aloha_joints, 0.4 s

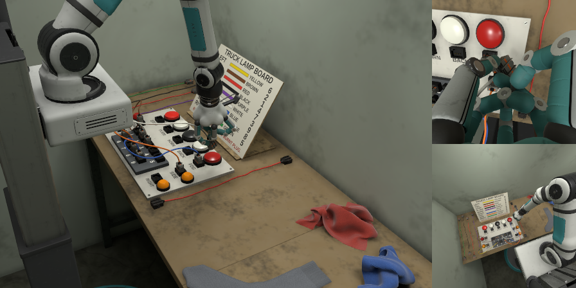R joints -1 39 129 57 10 85, 460 41 137, 10 14 -98, -76 -63 -17, 15, tips 0 -22 152, 25 -10 108, -4 -6 133, -6 16 145, 20 6 93. Torso joints 876. Base. Camera -124 -1027 894, 41 73 -54, 87 -49 1
[-0.014, 0.682, 2.257, 0.992, 0.170, 1.478, 0.09, 0.000, -0.022, 0.152, 0.025, -0.010, 0.108, -0.004, -0.006, 0.133, -0.006, 0.016, 0.145, 0.020, 0.006, 0.093, 0.876, 0.000, 0.000, 0.000]

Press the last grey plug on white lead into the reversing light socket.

[0.016, 0.764, 2.006, 0.669, 0.635, 1.525, 0.00, 0.000, -0.003, 0.143, 0.025, -0.010, 0.108, -0.004, -0.006, 0.133, -0.001, -0.004, 0.133, 0.019, 0.007, 0.094, 0.876, 0.000, 0.000, 0.000]
